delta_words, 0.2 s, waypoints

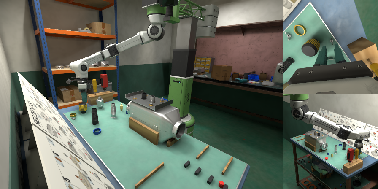R -390 330 889, 1 100 0, -31 0 95, 26. Base. Camera 407, 1 30 95, 100 -2 0

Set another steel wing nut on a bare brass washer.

R left 7 down 27 away 4 cw 2 B500499500
